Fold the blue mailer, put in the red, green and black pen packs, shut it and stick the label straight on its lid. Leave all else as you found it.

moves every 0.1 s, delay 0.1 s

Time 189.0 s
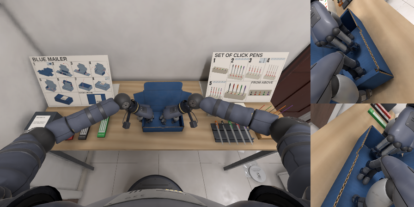C554 R517665336499600506400499501029t515523624i523569625m506566624r490542556l478542551e600594292 L484663338490599511401491493012t515472625i523445623m506445622r490456556l478459551e401605288 E500554

Rt501508499i500497500
Rt501511499i500496500m500498500l501500500 Lr500501500
Rt501512499i500495500r500501499 L489521501
Rm500498500l500501499
hold
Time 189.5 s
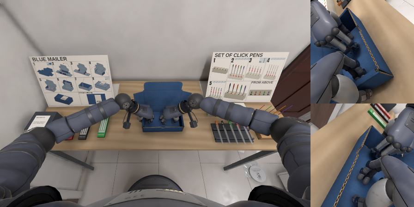C554 R516665336499600506400499501029t515523624i523569625m506565624r490543557l478541552e600594291 L484663337490599511401490493012t515472625i523445623m506445622r490456556l478459551e401605288 E500554

Rt501508499i500497500m500501501
Rt501505500i500499500m500503501 L489521501496498497500t502474492i500502500m500502499r500501501
Rt500504500r500499502l501499502 L489520501496498498500t504463485i499508497m499507496
Rt500503500m500503500r500499503l501499503 L490520501496498499500t504461482i499509496m499508495
Rt500502500i501500500r500498504l501498503 L490519502496498499500t504460482i499508496m500507496r500501500
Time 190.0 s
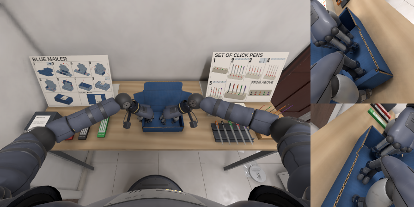C554 R517665336499600506400499501030t515523624i523569625m506567625r490543557l478541552e601594292 L484663337488599511401489493007t516470625i522449621m505449620r490456556l478459551e401605289 E500554

Rr500499503l500499503 L491518502496497499500i499505498m500505498
Rr500499503 L491517502496497499500m500504499
Rt501507499i500498500m500498500r500500501 L491517502496498499500
Rt501510498i500497500m500497499r500501498l501501499
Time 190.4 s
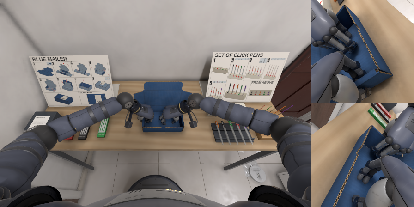C554 R517665336500600506400500501031t515523624i524568624m506569625r490541561l478540555e601594291 L483663337484598510401484493004t515469624i522450621m505450620r490456556l478459551e402604290 E500554

Rt501512498i500496500m500496499l501501498
Rr500501497 L492516502
Rt501511499m500499500r500501497l500501498
Rt501510499i500497500l500500498 L491517502t504465485i499503499m500503499
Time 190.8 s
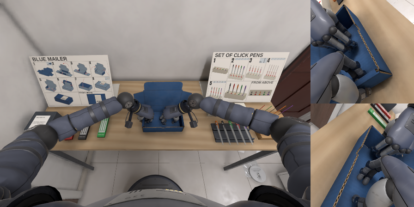C554 R517665336499600506400499501029t515523624i524568625m506565624r490542559l479541554e601594291 L483663337483598510402484493004t515469624i522450621m505450620r490456556l478459551e403604290 E500554

Rt501509499m500501501r500501498l500500498 L490519503497498495500t503469487i500502499m500502499
Rt500507499i500498500m500502501l500500499 L489521504497497494500t503471489i500501500m500501500
Rt500505500i500499500m500503501 L488523505497497494500t502473490i500499500m500499501
Rt500504500r500499502l501500502 L487524505497498494500t502474491
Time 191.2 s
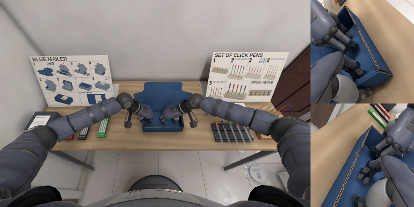C554 R517665336499600506400499501029t515523624i523569625m506566625r490543557l478541552e600594292 L483664338486598511401487493005t516470625i522450621m506450620r490456555l478459551e402604290 E500554

Rt501503500m500502500r500498503l501499503 L486525505t502474491
Ri500499500r500498504 Lt502474491m500499500
Rt501504500l500499502 Lt501475492i500499501
Rt501506499i500498500m500499499r500500501
